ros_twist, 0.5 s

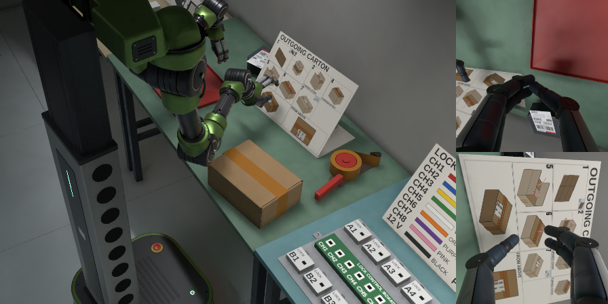R 646 47 145, 92 15 -35, 35 5 94, 40, tips 0 -30 146, 12 28 146, -12 28 147. L 596 297 161, 6 -33 -94, 13 94 -32, 0, tips 0 4 144, 12 -4 146, -12 -6 146. Base. Camera -538 -1275 1513, 43 58 -69, 81 -59 1

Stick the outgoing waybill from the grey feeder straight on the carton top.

right_twist: {linear: {x: 0.001, y: 0.011, z: -0.002}, angular: {x: -0.01, y: 0.00, z: 0.00}}
right_gripper: {position: 0.040}
right_thumb: {thumb_x: 0.000, thumb_y: 0.000, thumb_z: 0.000}
right_index: {index_x: 0.000, index_y: 0.000, index_z: 0.000}
right_middle: {middle_x: 0.000, middle_y: 0.000, middle_z: 0.000}
left_twist: {linear: {x: 0.001, y: 0.011, z: -0.004}, angular: {x: -0.01, y: 0.00, z: 0.00}}
left_gripper: {position: 0.000}
left_thumb: {thumb_x: 0.000, thumb_y: 0.000, thumb_z: 0.000}
left_index: {index_x: 0.000, index_y: 0.000, index_z: 0.000}
left_middle: {middle_x: 0.000, middle_y: 0.000, middle_z: 0.000}
cmd_vel: {linear: {x: 0.032, y: 0.226}, angular: {z: 0.134}}
